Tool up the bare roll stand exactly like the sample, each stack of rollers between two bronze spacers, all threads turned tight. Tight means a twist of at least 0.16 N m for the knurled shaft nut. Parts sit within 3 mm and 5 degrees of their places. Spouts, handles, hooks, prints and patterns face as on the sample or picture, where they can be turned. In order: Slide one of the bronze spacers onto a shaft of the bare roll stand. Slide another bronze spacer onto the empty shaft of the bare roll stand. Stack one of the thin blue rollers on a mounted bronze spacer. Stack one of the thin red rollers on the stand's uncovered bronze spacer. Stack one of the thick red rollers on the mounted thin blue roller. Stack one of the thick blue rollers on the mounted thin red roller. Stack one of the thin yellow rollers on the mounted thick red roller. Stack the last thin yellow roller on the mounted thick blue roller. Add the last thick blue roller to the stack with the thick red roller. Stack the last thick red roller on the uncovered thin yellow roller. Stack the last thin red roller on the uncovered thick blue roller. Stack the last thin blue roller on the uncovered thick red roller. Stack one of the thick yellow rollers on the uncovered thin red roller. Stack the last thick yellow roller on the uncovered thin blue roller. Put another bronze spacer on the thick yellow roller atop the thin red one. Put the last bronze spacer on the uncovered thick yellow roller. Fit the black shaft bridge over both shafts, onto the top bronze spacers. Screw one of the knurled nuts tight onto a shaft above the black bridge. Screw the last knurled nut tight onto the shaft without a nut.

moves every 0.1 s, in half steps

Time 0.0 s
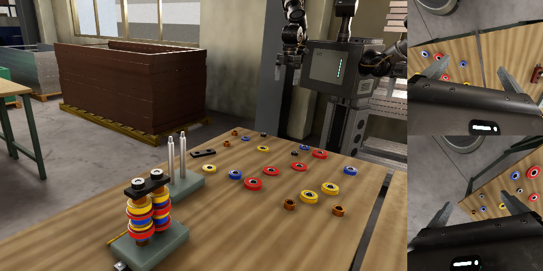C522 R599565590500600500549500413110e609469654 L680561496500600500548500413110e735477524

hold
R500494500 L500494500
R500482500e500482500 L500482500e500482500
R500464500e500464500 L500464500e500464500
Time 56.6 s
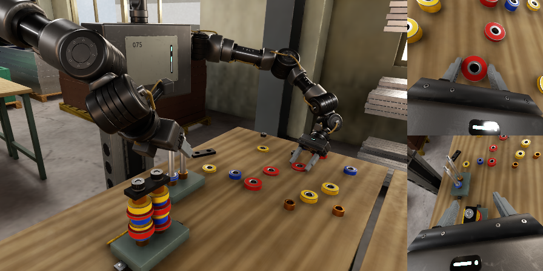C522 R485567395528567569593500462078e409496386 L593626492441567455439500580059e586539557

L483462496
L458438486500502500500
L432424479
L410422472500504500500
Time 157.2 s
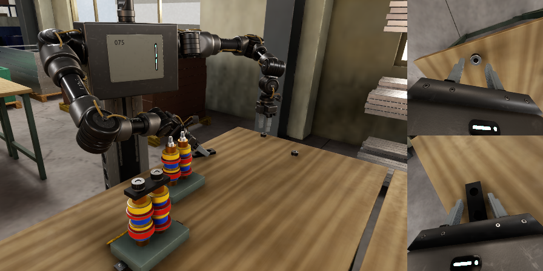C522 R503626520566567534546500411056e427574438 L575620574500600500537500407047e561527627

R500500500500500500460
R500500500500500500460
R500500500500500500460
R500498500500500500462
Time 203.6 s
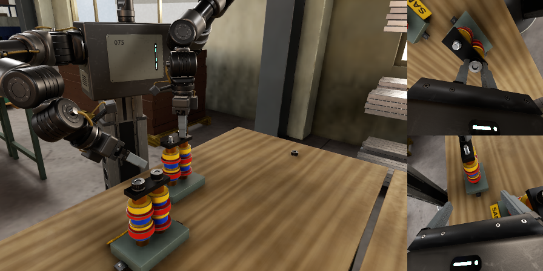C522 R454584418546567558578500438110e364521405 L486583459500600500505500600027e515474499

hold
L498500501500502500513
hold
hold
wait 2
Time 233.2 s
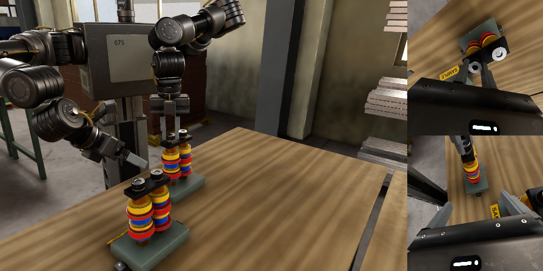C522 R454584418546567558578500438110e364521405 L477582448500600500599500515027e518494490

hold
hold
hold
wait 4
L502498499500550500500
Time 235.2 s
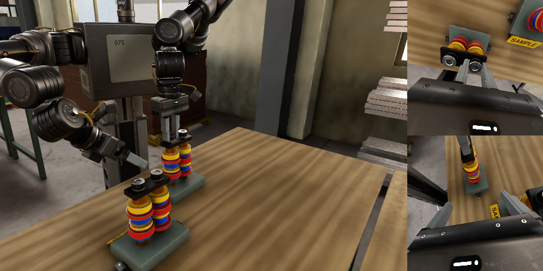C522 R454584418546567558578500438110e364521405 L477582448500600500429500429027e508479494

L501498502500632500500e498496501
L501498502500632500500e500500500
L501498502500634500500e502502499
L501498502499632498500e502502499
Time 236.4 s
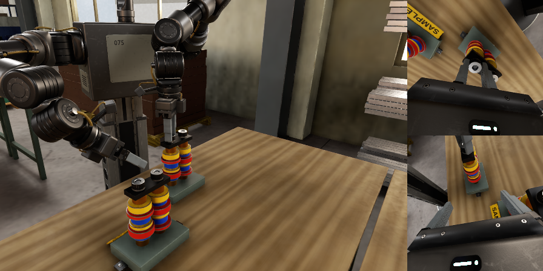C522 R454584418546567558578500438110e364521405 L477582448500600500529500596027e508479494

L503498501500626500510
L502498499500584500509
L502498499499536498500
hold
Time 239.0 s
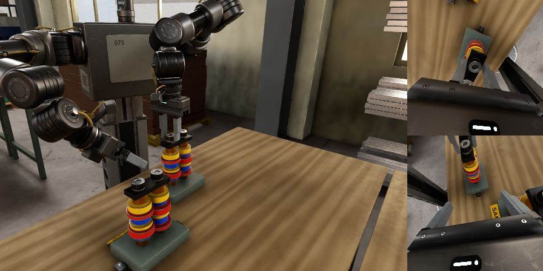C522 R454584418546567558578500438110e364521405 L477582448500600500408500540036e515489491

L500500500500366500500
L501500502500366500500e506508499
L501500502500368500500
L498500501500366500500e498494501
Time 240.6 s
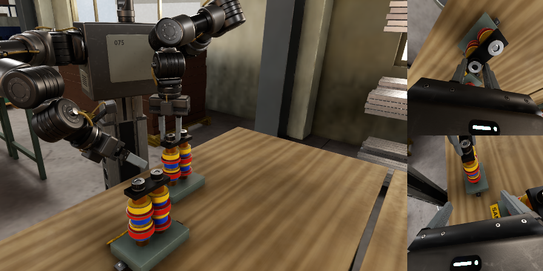C522 R454584418546567558578500438110e364521405 L477582448500600500600500498035e517493491

L499500503500462500500
hold
hold
hold
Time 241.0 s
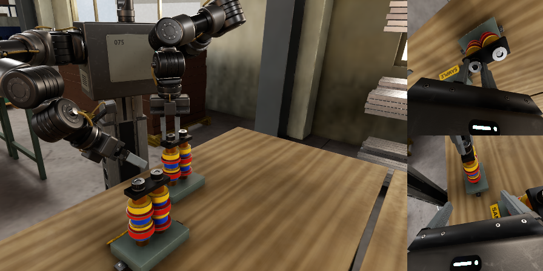C522 R454584418546567558578500438110e364520405 L477582448500600500599500515026e518494490

L501500502500550500500
L501500502500600500500
L501500502500630500500e485470506
L501500502500632500500
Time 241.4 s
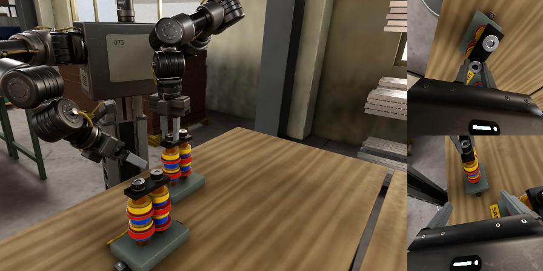C522 R454584418546567558578500438110e364521405 L477582448500600500589500455026e516491491

L501500502500634500500
L501500502500634500500e480470505
L501500502500634500500
L501500502499632498500
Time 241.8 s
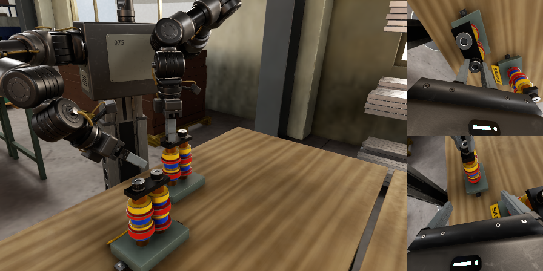C522 R454584418546567558578500438110e364520405 L477582448500600500521500402026e513485492

L501500502499632498500e473470506
L501500502499632498500
L501500502499634498500e480478505
L501500502499634498500
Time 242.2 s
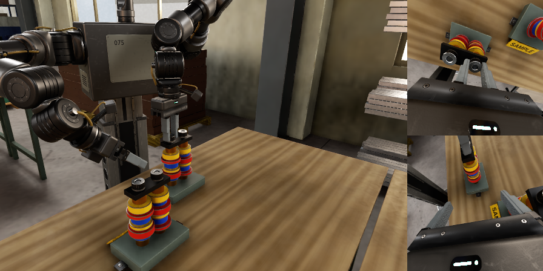C522 R454584418546567558578500438110e364521405 L477582448500600500438500422026e509480493

L501500502500634500500e496496500
L501500502500634500500e503506498
L501500502500632500500
L500500500500632500500e502502499
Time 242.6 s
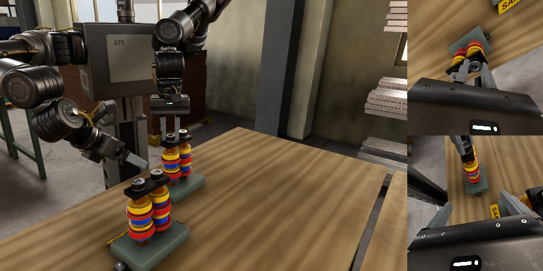C522 R454584418546567558578500438110e364521405 L477582448500600500400500499026e508479494

L500500500499632498500
L500500500500632500500e502502499
L500500500500634500500e503506498
L500500500500634500500
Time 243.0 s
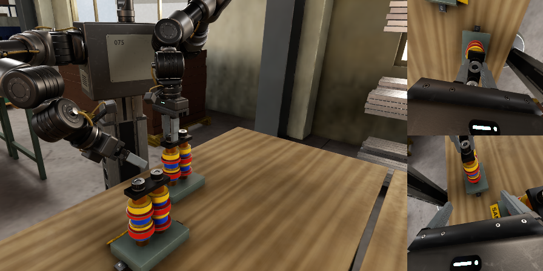C522 R454584418546567558578500438110e364521405 L477583448500600500436500577026e508479493

L500500500500634500500e500502500
L500500500499634498500e497500499
L500500500500632500500e502502499
L501500502500634500500e502502499
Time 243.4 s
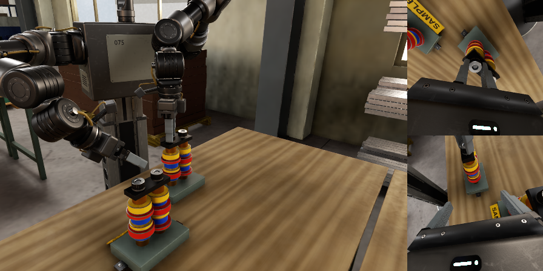C522 R454584418546567558578500438110e364521405 L477583448500600500519500598026e508479493

L501500502500634500500
L501500502500624500510
L501500502500584500500
L501500502500538500500
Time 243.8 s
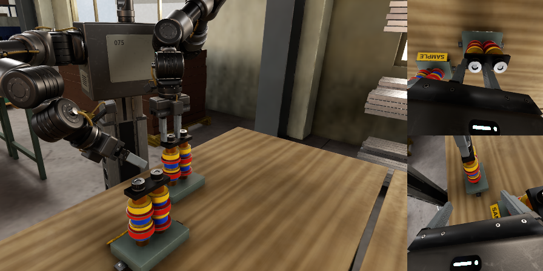C522 R454584418546567558578500438110e364521405 L477583448500600500577500563036e506477494

hold
hold
hold
L498500501
hold
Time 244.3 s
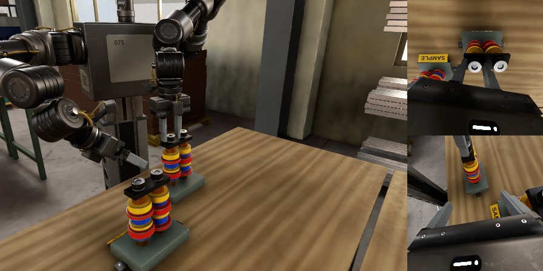C522 R454584418546567558578500438110e364521405 L477583448500600500578500562036e506477494

hold
hold
L500500500500450500500
L500500500500402500500
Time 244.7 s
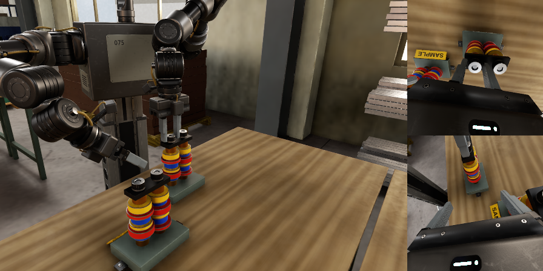C522 R454584418546567558578500438110e364521405 L477583448500600500565500576036e506478494

L502500499500372500500
L502500499500368500500
L501500502500368500500
L501500502500368500500
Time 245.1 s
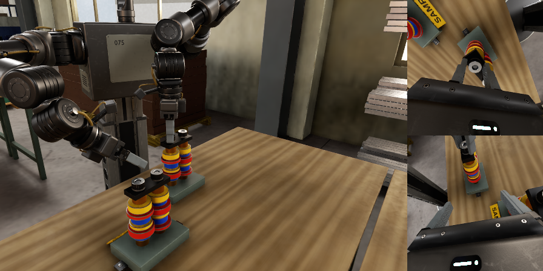C522 R454584418546567558578500438110e364521405 L477583448500600500483500599036e512483493

L500500500499368498500
L500500500500366500500
L500500500500368500500
L500500500500366500500
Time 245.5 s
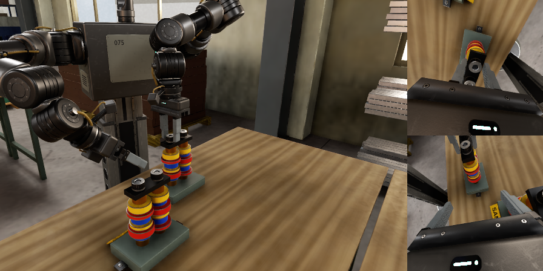C522 R454584418546567558578500438110e364521405 L477583448500600500413500550036e516490491

L499500503500366500500
L498500501500366500500e505512497
L500500500500368500500e502504499
L500500500500366500500e497498499
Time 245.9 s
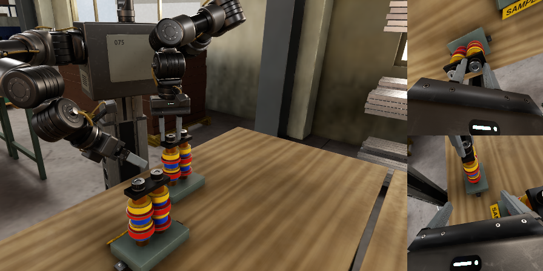C522 R454584418546567558578500438110e364520405 L477583448500600500407500464036e517493491

L501500502500366500500e500502500
L500498500500368500500e496494500
L500500500500368500500e500500500
L500500500500366500500e497496499
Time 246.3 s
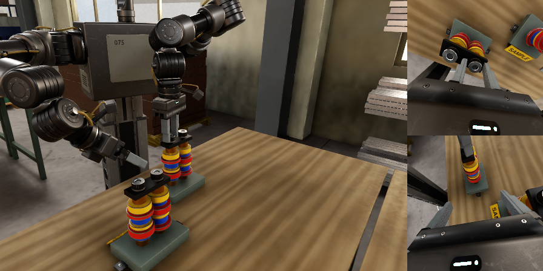C522 R454584418546567558578500438110e364520405 L477583448500600500469500405036e517493491

L501500502500366500500
L500498500500366500500e498496501
L500500500500368500500e500502500
L500500500500366500500e497492502
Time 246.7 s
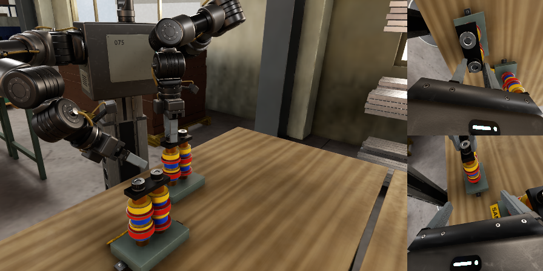C522 R454584418546567558578500438110e364521405 L477583448500600500554500416036e517493491

L498500501500368500500
L501500502500368500500e500500500
L501500502500366500500e503502501
L501500502500374500464
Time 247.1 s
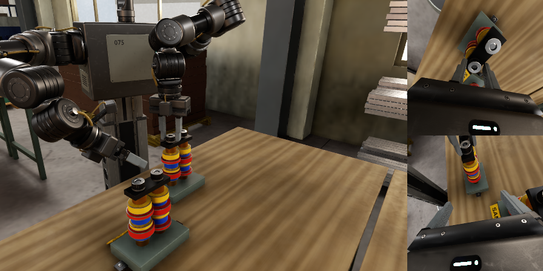C522 R454584418546567558578500438110e364521405 L478583448501600500599499489036e517493490

L498500501498414501500
hold
hold
hold
L500500500500500500500
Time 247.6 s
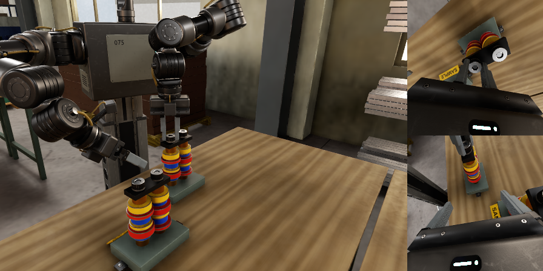C522 R454584418546567558578500438110e364521405 L477583448500600500599500515027e518495490

hold
hold
L500500500500550500500
L500500500500598500500e489474504
L500500500500628500500
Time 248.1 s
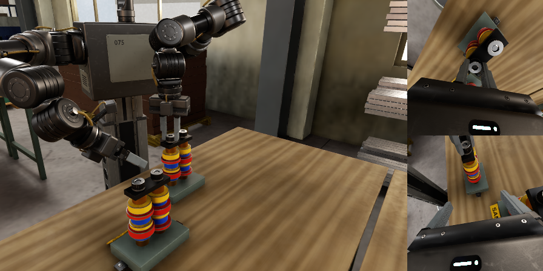C522 R454584418546567558578500438110e364521405 L477583448500600499597500475027e518493491

L500500500500630500500
L500500500502632499500
L500500500502632499500e480470505
L500500500500632500500
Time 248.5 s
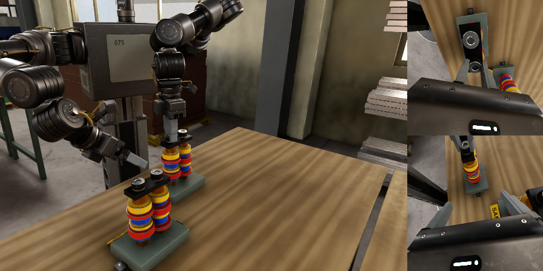C522 R454584418546567558578500438110e364521405 L477583448500600500542500409027e515488492

L500500500500632500500e476466507
L500500500500632500500
L498500501499632498500
L498500501499632498500
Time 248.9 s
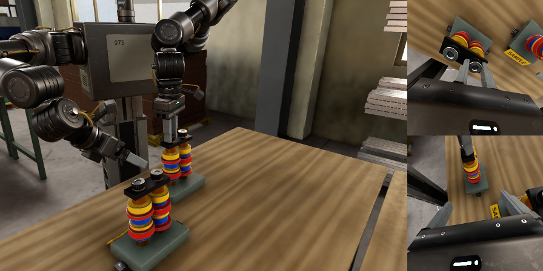C522 R454584418546567558578500438110e364521405 L477583448500600500457500410027e510482493

L499500503500632500500
L499500503500632500500e489490501
L499500503500632500500e497498499
L499500503500632500500e503506498
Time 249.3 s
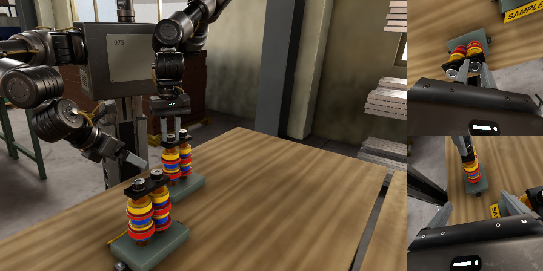C522 R454584418546567558578500438110e364520405 L477583448500600500403500476027e508479493

L501500502500632500500e497500499
L501500502500632500500e502502499
L501500502499630498500e497498499
L501500502500618500500e502504499
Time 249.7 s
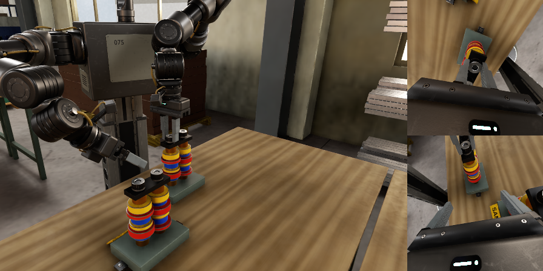C522 R454584418546567558578500438110e364520405 L477583448500600500419500559027e508480493

L501500502500604500500e500500500
L501500502499586498500e506506499
L501500502499574498500
L501500502500562500500
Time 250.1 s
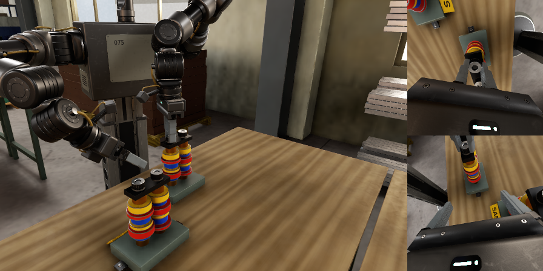C522 R454584418546567558578500438110e364520405 L477583448500600500462500593027e509480493

L501500502500552500500
L501500502499532498500
hold
L501500502500506500500
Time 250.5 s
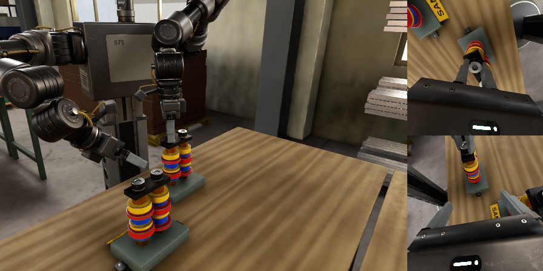C522 R454584418546567558578500438110e364521405 L477583448500600500479500598027e507479493

hold
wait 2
L501500502500502500513
L501496502
L502484503
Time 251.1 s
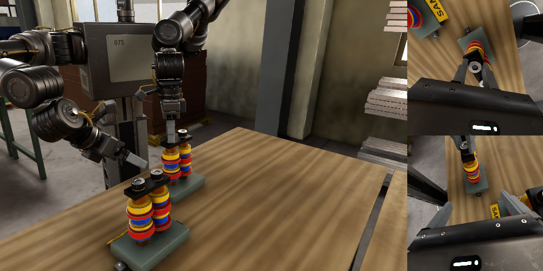C522 R454584418546567558578500438110e364521405 L477583448500600500480500598039e508479493

L506468506500500500540
L516446521500494500540
L529432539500488500540
L546428557500482500540
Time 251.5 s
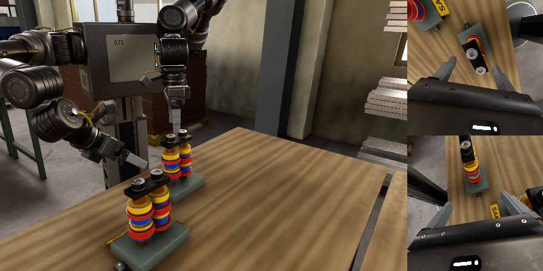C522 R454584418546567558578500438110e364520405 L481572453500600500475500597090e511472499

L556436569500478500527
L562448577502476499500
L563458579502476499500
L564464581503474501500
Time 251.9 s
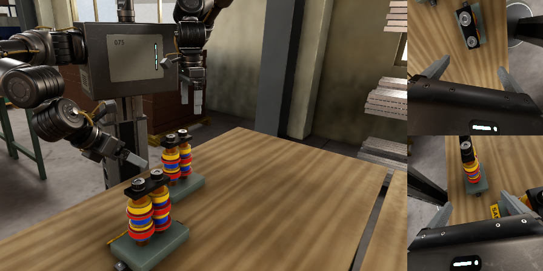C522 R454584418546567558578500438110e364521405 L493562468500600500460501592110e523463512

L564468581501474502500
L567472581500472500500e560476585
L562476577500476500500e549478582
L549482562502480499500
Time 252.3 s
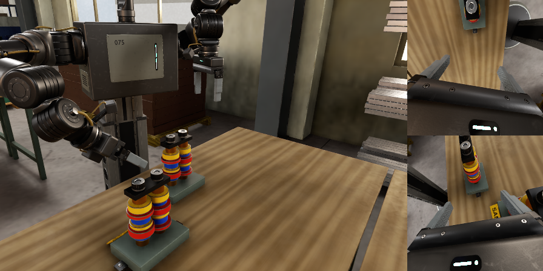C522 R454584419546567558578500438110e364521405 L505557483500600499445501583110e536459529

L531490542502486499500
L515496519
L506498506
hold
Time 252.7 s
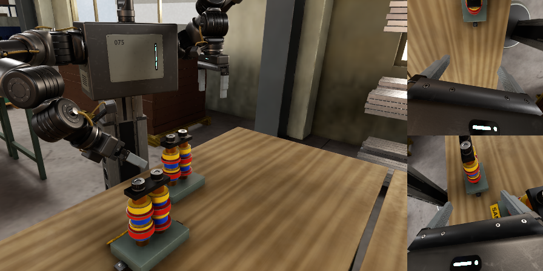C522 R454584418546567558578500438110e364521405 L508556487500600500441500581110e539458535

hold
hold
hold
hold
hold
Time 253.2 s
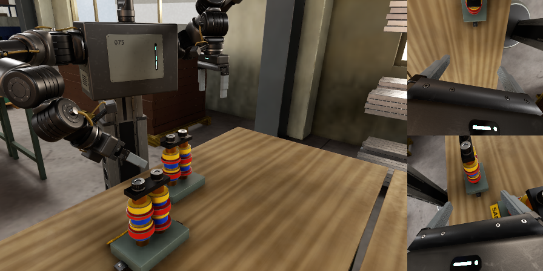C522 R454584418546567558578500438110e364520405 L508556487500600500441500581110e539458535

hold
hold
hold
hold
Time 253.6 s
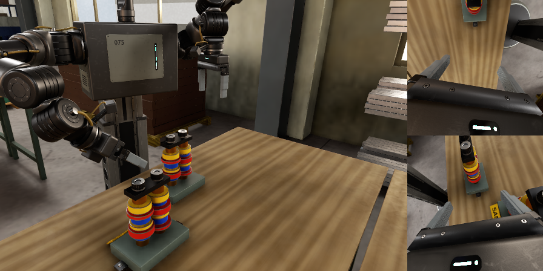C522 R454584418546567558578500438110e364520405 L508556487500600500441500581110e539458535

done
